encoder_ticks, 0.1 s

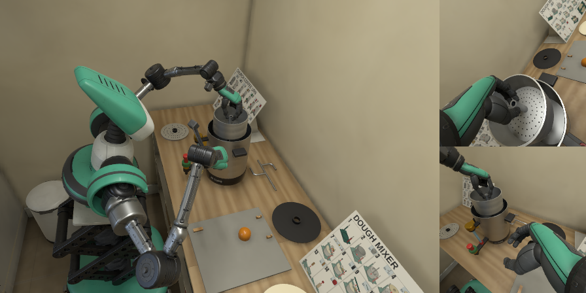R joints 81 75 -19 123 114 -86 55, 397 -184 331, -19 56 -81, 97 21 -8, 31, tips 15 24 125, 24 69 126, 6 70 126, -10 40 66, -22 39 60. L joints 132 36 -83 89 95 -79 30, 569 58 331, 0 -3 -100, -89 46 -1, 9, tips 15 -33 124, 23 -58 125, 6 -58 125, -10 -43 56, -22 -42 51. Torso joints 145. Base. Camera 166 -917 1034, 27 72 -64, 95 -30 6
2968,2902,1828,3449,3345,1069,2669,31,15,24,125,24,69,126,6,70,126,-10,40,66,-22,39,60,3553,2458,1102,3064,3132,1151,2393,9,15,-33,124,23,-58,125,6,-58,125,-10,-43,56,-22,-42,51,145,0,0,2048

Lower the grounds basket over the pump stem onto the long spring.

2968,2901,1828,3449,3344,1068,2670,30,15,24,125,24,69,126,6,69,126,-10,40,65,-21,39,60,3549,2461,1100,3072,3129,1156,2397,0,16,-45,121,23,-53,123,6,-52,122,-10,-43,56,-21,-42,51,145,0,0,2048
